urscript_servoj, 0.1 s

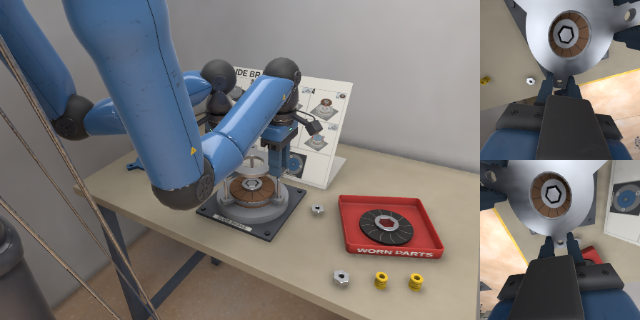R joints -4 4 107 0 -111 -93, 448 -189 136, -1 1 -100, 99 12 -1, 28. L joints -46 11 97 0 -109 23, 370 -86 137, -1 0 -100, -39 -92 0, 28. Torso joints 830. Base. Camera -140 -574 586, 65 56 -52, 63 -77 -4
servoj([-0.0700, 0.0644, 1.8613, 0.0081, -1.9369, -1.6229]) # right
rq_move(179) # right
servoj([-0.8027, 0.1923, 1.7006, 0.0065, -1.8977, 0.4061]) # left
rq_move(179) # left
set_torso([0.830])
set_base([0.000, 0.000, 0.0000])

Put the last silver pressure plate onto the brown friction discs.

servoj([-0.0788, 0.0530, 1.8536, -0.0021, -1.9076, -1.6145]) # right
rq_move(255) # right
servoj([-0.8062, 0.1820, 1.6997, 0.0004, -1.8820, 0.4088]) # left
rq_move(253) # left
set_base([0.000, 0.000, 0.0001])
